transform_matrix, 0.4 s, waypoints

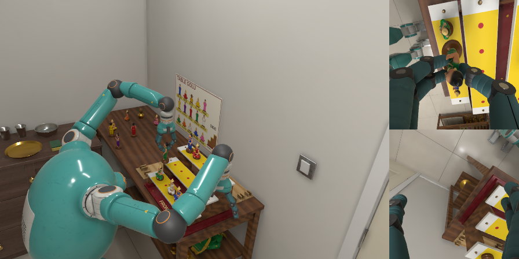R 402 -418 1139, 1 0 -100, -53 85 -1, 126, tips 0 -75 145, 12 75 146, -12 74 146. L 435 64 1136, 1 0 -100, 98 -21 1, 10, tips 0 12 145, 12 -15 146, -12 -14 146. Base. Camera -166 -1099 1907, 49 75 -45, 85 -52 5
right matrix: -0.850 -0.527 0.012 0.402 -0.527 0.850 -0.001 -0.418 -0.010 -0.008 -1.000 1.139; gripper: 0.126; thumb: 0.000 -0.075 0.145; index: 0.012 0.075 0.146; middle: -0.012 0.074 0.146
left matrix: 0.210 0.978 0.006 0.435 0.978 -0.210 0.004 0.064 0.005 0.005 -1.000 1.136; gripper: 0.010; thumb: 0.000 0.012 0.145; index: 0.012 -0.015 0.146; middle: -0.012 -0.014 0.146
base: 0.000 0.000 0.000

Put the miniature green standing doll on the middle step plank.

right matrix: -0.850 -0.527 0.012 0.402 -0.527 0.850 0.000 -0.418 -0.011 -0.007 -1.000 1.139; thumb: 0.000 -0.076 0.145; index: 0.012 0.074 0.146; middle: -0.012 0.074 0.147
left matrix: -0.263 0.965 0.010 0.456 0.965 0.263 -0.001 -0.099 -0.004 0.010 -1.000 1.139; gripper: 0.000; thumb: 0.000 0.003 0.141; index: 0.012 -0.009 0.144; middle: -0.012 -0.006 0.143
